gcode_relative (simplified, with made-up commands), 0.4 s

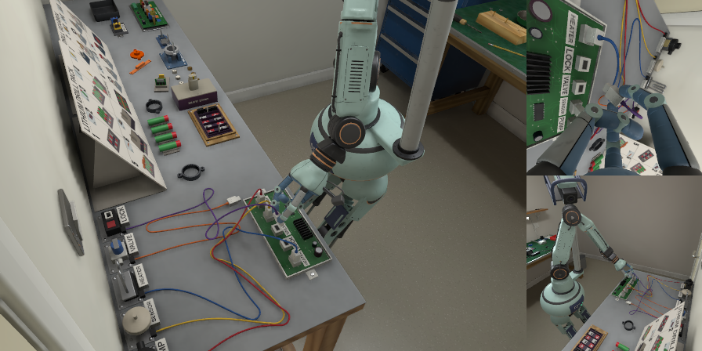R 366 296 115, 68 14 -72, 73 -23 64, 26, tips 0 29 102, 17 6 149, -15 6 148. Base. Camera 696 819 901, -32 -61 -73, -90 43 3

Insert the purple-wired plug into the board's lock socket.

G91 G1 X-14.4 Y23.5 Z-35.5 A-12.7 B-7.8 C-2.4 S11.6
